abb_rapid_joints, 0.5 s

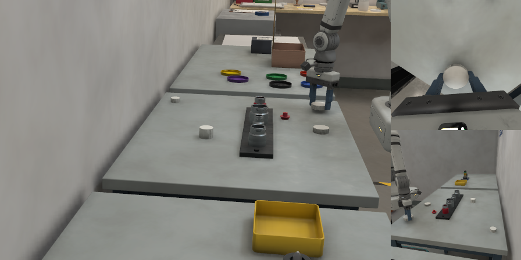R joints 42 26 139 0 15 -88, 317 -229 26, 1 0 -100, 71 -70 1, 58. Torso joints 543. Base. Camera 513 1770 539, 12 -95 -30, -99 -13 2
MoveAbsJ [41.8,25.9,138.8,0.5,14.9,-87.8], vmax, fine, tool0;
g_MoveTo 58.2;
Set_torso [542.9];
Set_base [0.0,0.0,0.0];

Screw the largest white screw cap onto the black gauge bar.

MoveAbsJ [24.9,19.8,135.7,0.4,23.9,-118.9], vmax, fine, tool0;
g_MoveTo 53.2;
Set_base [0.2,0.0,0.0];
